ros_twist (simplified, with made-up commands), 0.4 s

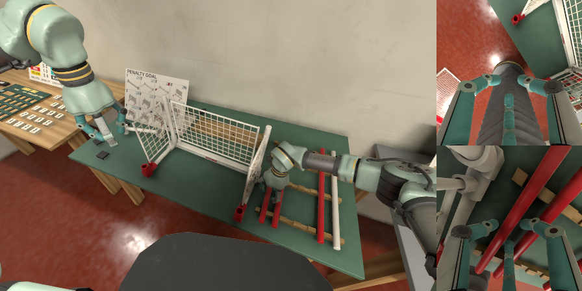R 516 -153 31, 1 0 -100, -25 -97 0, 44, tips 0 -30 146, 26 15 146, -26 15 147. L 403 329 398, 0 -1 -100, 94 -34 0, 35, tips 0 26 146, 22 -13 147, -23 -13 146. Base. Head 8 46. Camera 106 12 715, 68 9 -72, 14 -99 0

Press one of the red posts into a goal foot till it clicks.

right_twist: {linear: {x: 0.000, y: -0.003, z: 0.000}, angular: {x: 0.00, y: 0.00, z: 0.00}}
right_gripper: {position: 0.039}
right_thumb: {thumb_x: 0.000, thumb_y: 0.012, thumb_z: 0.000}
right_index: {index_x: -0.007, index_y: -0.005, index_z: 0.000}
right_middle: {middle_x: 0.008, middle_y: -0.007, middle_z: 0.002}
left_twist: {linear: {x: 0.000, y: 0.000, z: 0.000}, angular: {x: 0.00, y: 0.00, z: 0.00}}
left_gripper: {position: 0.036}
left_thumb: {thumb_x: 0.000, thumb_y: 0.000, thumb_z: 0.000}
left_index: {index_x: 0.000, index_y: 0.000, index_z: 0.000}
left_middle: {middle_x: 0.000, middle_y: 0.000, middle_z: 0.000}
cmd_vel: {linear: {x: 0.000, y: 0.000}, angular: {z: 0.000}}
head: {pan: 0.00, tilt: 0.00}
